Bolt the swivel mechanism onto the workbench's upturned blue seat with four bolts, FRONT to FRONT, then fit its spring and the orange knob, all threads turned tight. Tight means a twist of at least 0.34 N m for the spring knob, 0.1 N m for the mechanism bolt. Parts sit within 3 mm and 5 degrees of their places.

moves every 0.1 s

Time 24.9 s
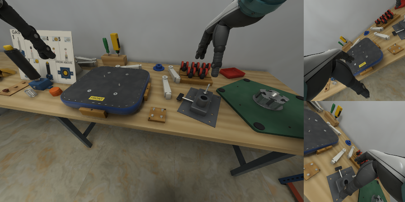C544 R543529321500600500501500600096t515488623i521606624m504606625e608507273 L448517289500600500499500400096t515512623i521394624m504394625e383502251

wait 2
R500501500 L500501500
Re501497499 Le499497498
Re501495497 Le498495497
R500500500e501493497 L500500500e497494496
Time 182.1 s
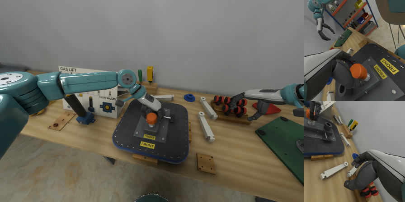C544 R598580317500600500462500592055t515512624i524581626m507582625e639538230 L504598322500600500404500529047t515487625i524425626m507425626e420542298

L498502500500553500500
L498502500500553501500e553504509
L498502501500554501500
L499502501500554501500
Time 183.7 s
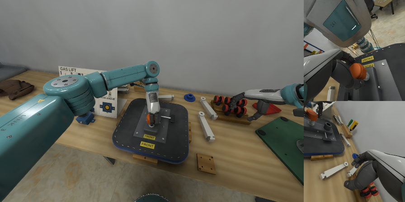C544 R598580317500600500462500592055t515512624i524581626m507582625e639538230 L503598322500600501475499597051t514489625i524422626m507422626e448544302

L500499501500443500500t500505500i499494500m500495500e440501498
L501500501500442499500i499491500m499491500
L501499500500443499500t501502500i500493500m499493499e444493490
L500499500499446498500i500497500m499497500
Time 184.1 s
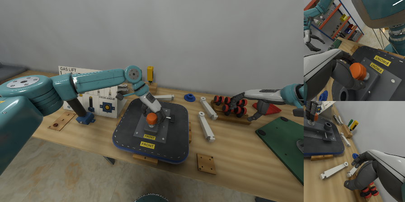C544 R598580317500600500462500592055t515512624i524581626m507582625e639538230 L504598322498600501408498540064t515493625i524414626m506414625e425544300

L500499500499449499500e466476490
L500500500500454499500t500499500i500501500m500501500
L501499500500461499500e489466494
L500499499499465499500
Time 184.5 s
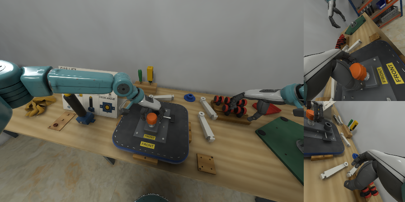C544 R598580317500600500462500592055t515512624i524581626m507582625e639538230 L503598323499600501402499478063t515492625i524414626m506414625e415532296

L500500499499465499500e500485498
L500500499500463499500e498510500
L500500501500460499500
L500499502501456500500
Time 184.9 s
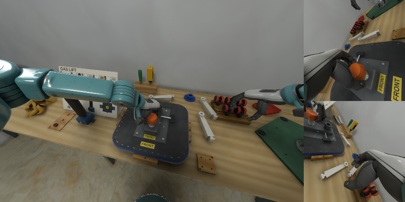C544 R598580317500600500462500592055t515512624i524581626m507582625e639538230 L503599322499600499428499431062t515492625i524414626m506415625e415532296

L501499502501450500500
L501499501501445500500
L500500501500444500500
L500500501500443500500e549507510
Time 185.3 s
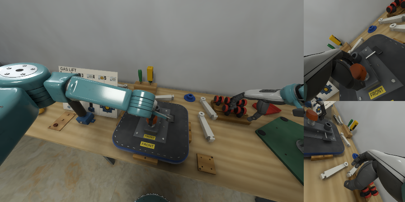C544 R598580317500600500462500592055t515512624i524581626m507582625e639538230 L503598323500600499497499400062t515492625i524414626m506415625e428536300

L500500500500443500500
L500501499500443501500e551502503
L500501499500444501500e550490499
L500499499500443501500i500499500
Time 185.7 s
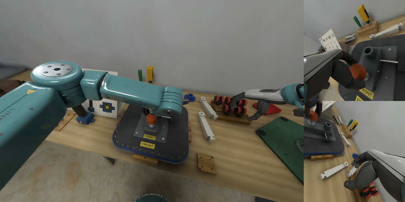C544 R598580317500600500462500592055t515512624i524581626m507582625e639538230 L503598323500600500571500429062t515492625i524414626m506415625e448536302

L500499499500443501500t500496500i500501500m500502500e537509495
L499501499500456500500t500499500e528506496
Lt500494500i500506500m500507500
L500500500500508500500t500490500i500511500m500512500
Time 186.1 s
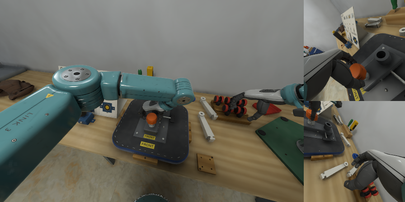C544 R598580317500600500462500592055t515512624i524581626m507582625e639538230 L503598322500600500596500470055t515488625i524418626m506419626e459538300

L500500500500534500500t500489500i500511500m500512500e481498503
L500500501500550500500t500501500m500501500
L500500501500556500500t500496499i500499499m500501498
L501500500500557500500t500491499i499500499m500503498
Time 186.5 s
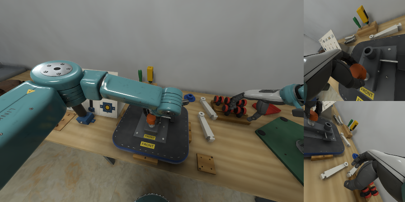C544 R598581317500600500462500592055t515512624i524581626m507582625e639538230 L503599323500600500553500415050t515487625i524423625m506422625e448535302

L501500500500556500500t500487498i499501499e455486499
L500500500500556500500t500489499m500504499
L500499501500556500500t500488499i500505500m500506499
L500499501499556500500t500489499e451493489
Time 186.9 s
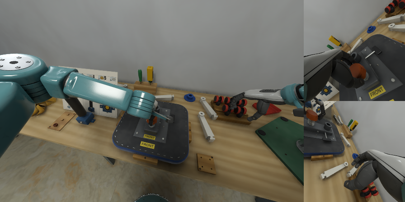C544 R598580317500600500462500592055t515512624i524581626m507582625e639538230 L504598322499600500485500401048t515485624i523422625m506422625e429531300

L500500501499556500500
L500500500499552500500
L500500500500544499500e483493493
L500500500500538499500
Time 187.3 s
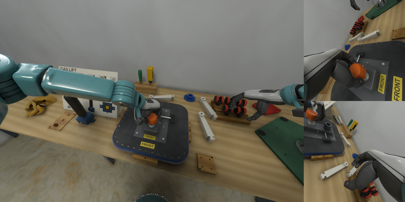C544 R598580317500600500462500592055t515512624i524581626m507582625e639538230 L504598322499600500418500443048t516485624i524422625m506422625e416528296

L500500501499535500500
L500500501500534500500
L501500501500534500500e499530503
L501500501500536500500e502544504
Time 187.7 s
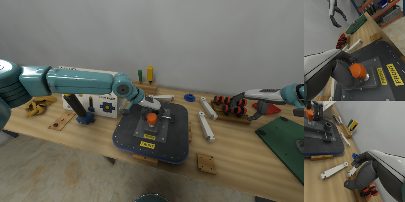C544 R598580317500600500462500592055t515512624i524581626m507582625e639538230 L504598322499600500401499488048t516486625i524423626m506423625e415532296

L500500500500542500500e512548505
L500500500500549500500
L500500500500554500500
L500500500500557500500t497489498
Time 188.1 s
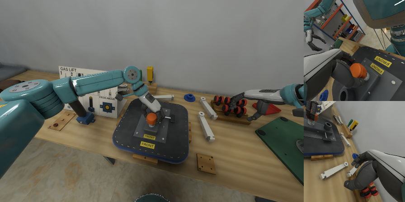C544 R598580317500600500462500592055t515512624i524581626m507582625e639538230 L504598322500600501417500555048t517486625i524423626m506423625e424547299

L500500500500557501500e558500510
L500500500500557501500e562491506
L500500500500557501500
L500500499500556501500
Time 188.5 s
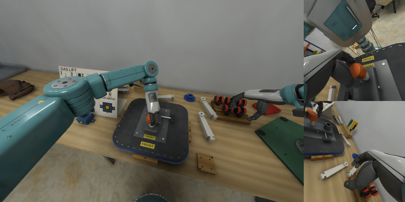C544 R598580317500600500462500592055t515512624i524581626m507582625e639538230 L503599322501600500483500599048t516485624i524422626m506422625e448546302

L500499499500539502500
L501499499500517502500
hold
L500499499501501501500
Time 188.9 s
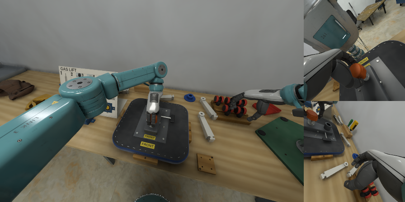C544 R598580317500600500462500592055t515512624i524581626m507582625e639538230 L503599322500600499507500600048t516486624i524423626m506423625e458545300

hold
hold
L501499500500498501500t499493500i500502500m500504500
L501500500500491500500t500499500i500501500m500501500
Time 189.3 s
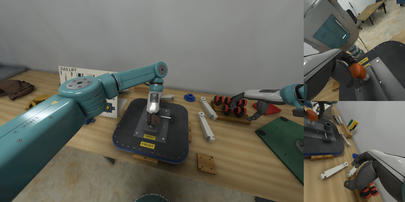C544 R598580317500600500462500592055t515512624i524581626m507582625e639538230 L503598322500600500505500600049t515486624i524422626m506422626e458545300

L501500500500473500500t500501500i500499500m500499500e473500504
L500500500501455500500t500501500i500498500m500498500
L500500500500446500500t500502500i500498500m500498500
L500499500500444500500t500502500i500497500m500497500e440503497
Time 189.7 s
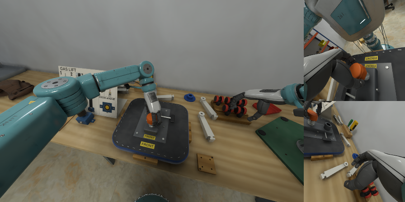C544 R598580317500600500462500592055t515512624i524581626m507582625e639538230 L504598322499600501454499589052t515488624i524421626m506421626e442546301

L500499500500443500500t500505500i500494500m500494500
L499500500500444499500t500504500e445493490
L499500501500447499500i499496500
L499500501500450499500t500501500e466477490
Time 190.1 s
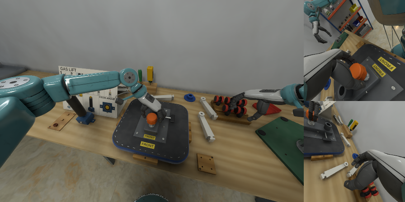C544 R598580317500600500462500592055t515512624i524581626m507582625e639538230 L504598322499600500402499520062t515492624i524415626m506415626e420543298

L500500500500455499500
L500500500500460499500
L500500500500463499500
L500500499499463500500e495500498
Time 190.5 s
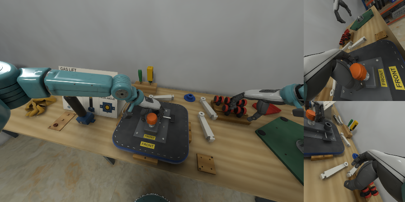C544 R598580317500600500462500592055t515512624i524581626m507582625e639538230 L503599322499600500407499464063t515492624i523414626m506415626e414533296

L500500499499460500500e500515501
L500500501500456500500
L501499502501451499500
L501498502501446499500
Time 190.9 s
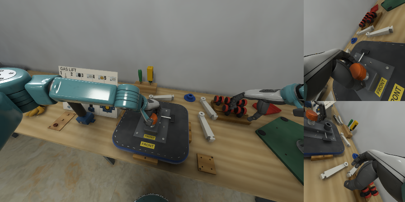C544 R598580317500600500462500592055t515512624i524581626m507582625e639538230 L503598322500600499449499414063t515492624i523414626m506415626e417537297

L500499501501444500500e541506512
L500500501501443500500
L500500501501443500500e552508508
L500501500500443501500e553498505
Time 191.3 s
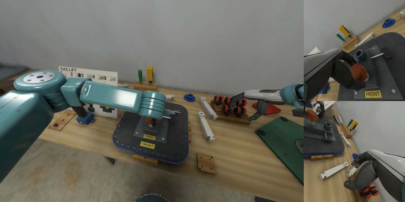C544 R598581317500600500462500592055t515512624i524581626m507582625e639538230 L503598323501600500527500404063t515492624i523414626m506415626e435541301

L500501499499443501500e554481502
L500500499500443501500t500497500i500501500m500502500e549483498
L499499500500443501500i500499500m500501500
L499500499500447500500t500494500i500502500m500503500e533506495
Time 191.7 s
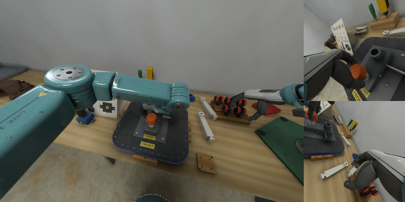C544 R598581317500600500462500592055t515512624i524581626m507582625e639538230 L503598323500600500584500446060t515491624i523414626m506416626e454538301

L500501499500467500500t500496500i500503500m500504500
L500499500500493500500t500492500i500509500m500509500
L500500500500522500500t500489500i500511500m500512500
L500500501500544500500t500501500i500511500m500505500e474495504
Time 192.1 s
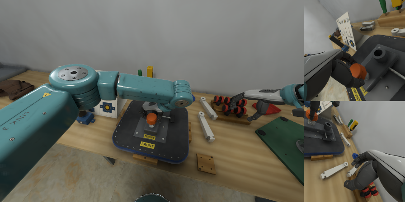C544 R598581317500600500462500592055t515512624i524581626m507582625e639538230 L503598323500600500588500452049t515486625i524422626m506422626e457537301

L500500501500555500500t500498500i500499500m500501499
L500501500500556500500t500493499i500499499m500502498
L501500500500556500500t500487498i500500499m500503498e458485500
L501500500500556500500i500503499
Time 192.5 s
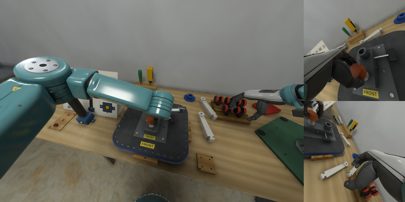C544 R598581317500600500462500592055t515512624i524581626m507582625e639538230 L503599323499600500525500403049t515485624i524422625m506422625e441533302

L500500501500556500500t500488499i500505500m500506499
L500500501499556500500t500489499e450493491
L500499501499556500500
L500500500499555499500e462492488
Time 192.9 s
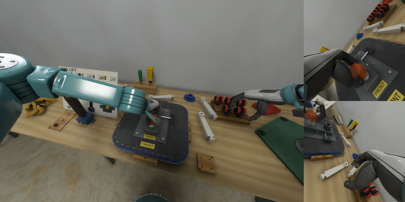C544 R598581317500600500462500592055t515512624i524581626m507582625e639538230 L503599322499600500447499415048t515485624i524422626m506422625e422530298

L500500500499549499500
L500500501500541499500
L500500501500536500500
L501500501500534500500
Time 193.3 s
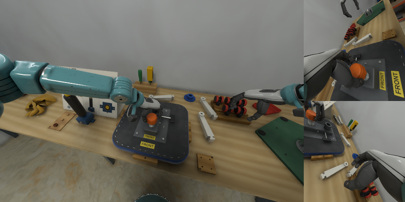C544 R598580317500600500462500592055t515512624i524581626m507582625e639538230 L503598322499600500409499459048t516485624i524422626m506422625e415527296

L501500501500534500500e499519502
L501500501500534500500e499537503
L501500500500538500500e505548504
L500500500500546500500
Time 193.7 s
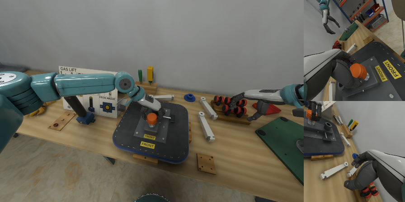C544 R598580317500600500462500592055t515512624i524581626m507582625e639538230 L504598322500600500400499510048t516486625i524423626m506423625e416540297

L500500500499553500500
L500500500500556500500
L500500499500557500500
L500500499500557501500e560497508
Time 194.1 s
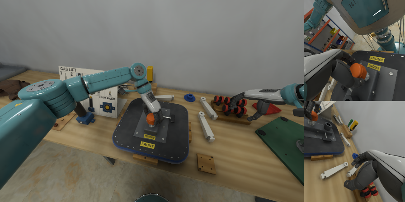C544 R598580317500600500462500592055t515512624i524581626m507582625e639538230 L504598322501600500438500578048t516485625i524422626m506423625e432547301

L500500499500557501500
L500500499500557501500e563491498
L500500499500549501500
L500499499500528502500
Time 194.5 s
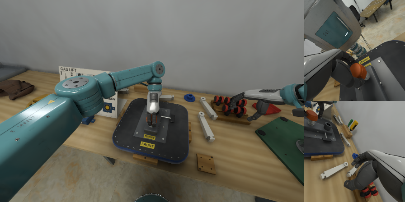C544 R598581317500600500462500592055t515512624i524581626m507582625e639538230 L503599322501600500505500600048t517486625i524422626m506423625e456545301

hold
hold
hold
L500500500500498500500t498490499i499504499m501505499
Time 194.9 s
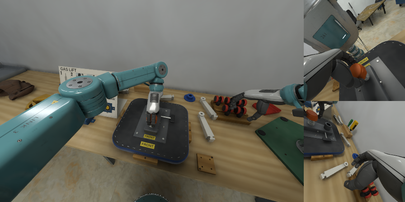C544 R598581317500600500462500592055t515512624i524581626m507582625e639538230 L503598322500600500507500600048t517486625i524422626m506423625e458544300

L500500500500492500500t499496500i500502500m500502500
L500500500501473500500t500501500i500499500m499500500
L500500500501455500500t501501500m499499500e453503506
L500500500500446500500t501502500i500498500m500498500
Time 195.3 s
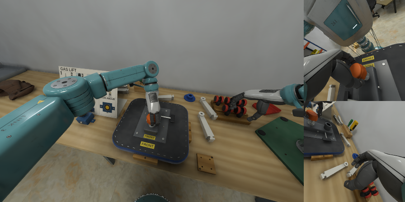C544 R598580317500600500462500592055t515512624i524581626m507582625e639538230 L504598322499600501463499593051t516487625i525421626m506421626e448545301

L500499500499444500500t500502500i500497500m500497500
L500499500500443499500t500504500i500495500m500495500e440499493
L500500501500444499500t500505500i500494500m500494500
L499500501500447499500t499503500i499496500
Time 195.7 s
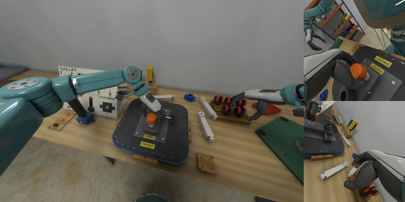C544 R598580317500600500462500592055t515512624i524581626m507582625e639538230 L504598322499600500407499537061t516492625i525415626m506416626e424545299

L500500501500451499500m501498500e466477490
L500500500500455500500
L500500500500460500500
L500500499500463499500
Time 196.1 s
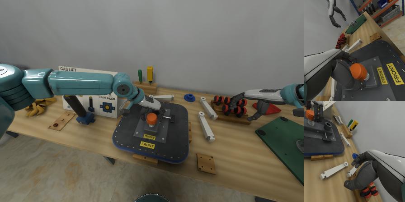C544 R598580317500600500462500592055t515512624i524581626m507582625e639538230 L503598323498600501402499482063t515492625i524415626m507415626e414535296

L500500499499462499500e495501498
L500500500499459499500e498516500
L500500502500456499500
L501499502501452500500
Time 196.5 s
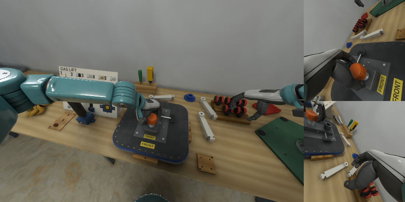C544 R598580317500600500462500592055t515512624i524581626m507582625e639538230 L503599322499600499427499432063t515492625i524415626m507415626e414537296

L501499501501447500500
L500499501501443500500e542505513
L500500501501443500500
L500500501500443501500e551507509
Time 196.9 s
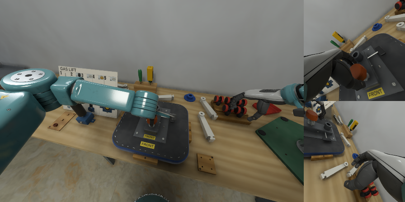C544 R598580317500600500462500592055t515512624i524581626m507582625e639538230 L503598323500600500507500400063t515492625i524415626m507415626e429540301

L500500499500443501500e553498505
L500500499500443501500e553482501
L499500500500443501500t500498500i500501500m500502500e549484498
L499499500500443500500i500500499m500501500
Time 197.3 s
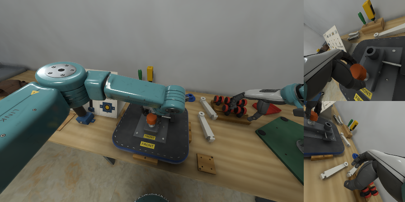C544 R598580317500600500462500592055t515512624i524581626m507582625e639538230 L503598323500600500571500430062t515492625i524415626m507415626e450536302

L500500499500447500500t500494500i500502500m500503500e534506495
L500500499500467501500t500497500i500503500m500504500
L500500500500493501500t500492500i500508500m500510500
L500501500500522500500t500489500i500512500m500512500
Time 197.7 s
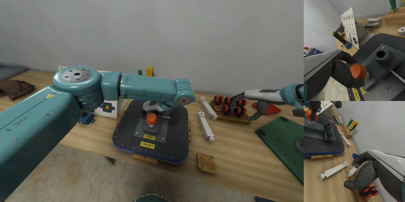C544 R598580317500600500462500592055t515512624i524581626m507582625e639538230 L503598322499600500594500467050t516486625i524421625m507422626e459538300

L500500501500544499500t499489500i500511500m500506500e473495505
L500500501500555500500t499498499i500499500m500501499
L500500500500556500500t500493498i500499499m500502498
L500500500500556500500t501489498i499501499m500505498e458484499
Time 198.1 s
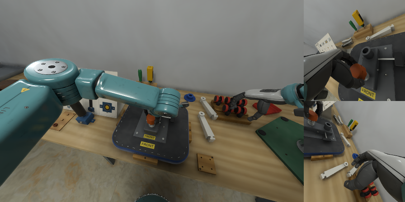C544 R598580317500600500462500592055t515512624i524581626m507582625e639538230 L503598322500600500545500411049t515486624i524422625m506422625e446534302

L500500500500556500500m500505499
L500499501500556500500t501488499i500505500m500507499
L501500501499556499500t500489499e450494491
L501500501499556499500
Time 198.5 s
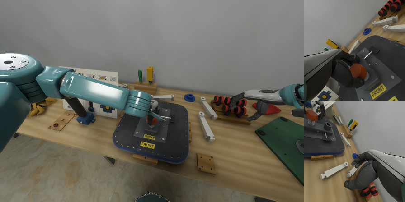C544 R598581317500600500462500592055t515512624i524581626m507582625e639538230 L504599323499600500465500406048t516486624i524423625m506423625e427531300

L500500500499556500500
L500500500500549500500e476492491
L500500500500541499500
L500500500499536500500
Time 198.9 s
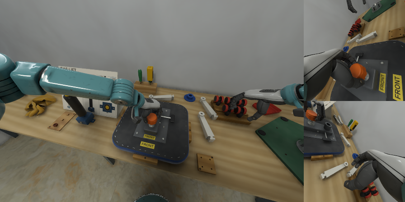C544 R598580317500600500462500592055t515512624i524581626m507582625e639538230 L503598322499600500415500448048t516486624i524422625m506423626e415527296

L500500500500534500500
L501500500500534500500e498520502
L501500500500534500500e499537503
L501500500500539500500e506547504
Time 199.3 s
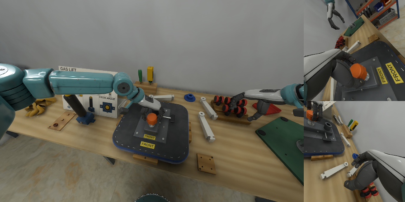C544 R598580317500600500462500592055t515512624i524581626m507582625e639538230 L504598322499600500401499488048t516486624i524423626m506423626e415535296

L500500500500546500500
L500500500500552500500
L500500500500556500500
L500500499500557501500
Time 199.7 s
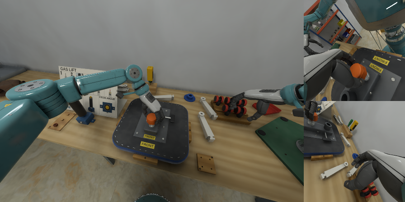C544 R598580317500600500462500592055t515512624i524581626m507582625e639538230 L504598322501600500423500564048t517486624i524422626m507423626e427547300

L500500499500557501500e560497508
L500500500500557501500
L500500500501557501500e562491498
L500499499501549501500
